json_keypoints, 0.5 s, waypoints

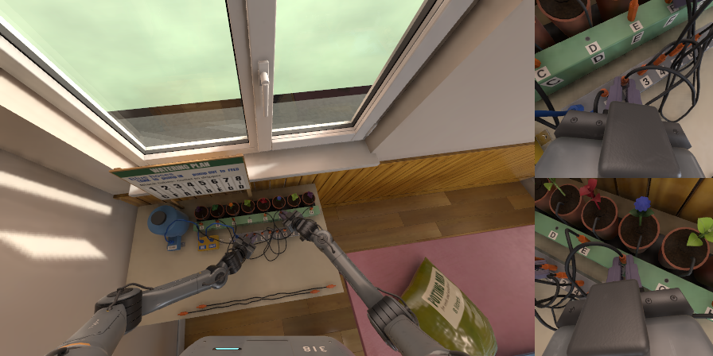R 429 -80 81, 50 46 -73, 68 -73 0, 11. L 321 74 53, 58 -36 -73, -53 -85 -1, 12. Base. Head 0 66. Camera 221 0 1018, 41 0 -91, 0 -100 0
{"right": {"points": [369.0, -136.2, 168.8, 418.6, -69.3, 81.1, 439.4, -91.7, 81.1]}, "left": {"points": [251.5, 116.9, 141.1, 312.0, 60.4, 52.8, 329.1, 87.4, 53.0]}, "base": [0.0, 0.0, 0.000], "head": [0.000, 1.154]}

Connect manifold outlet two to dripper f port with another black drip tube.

{"right": {"points": [367.7, -136.3, 168.6, 420.9, -73.0, 81.1, 434.9, -88.0, 81.1]}, "left": {"points": [250.8, 117.7, 141.2, 314.7, 65.5, 53.6, 325.6, 82.8, 53.6]}, "base": [0.1, 0.1, 0.000]}
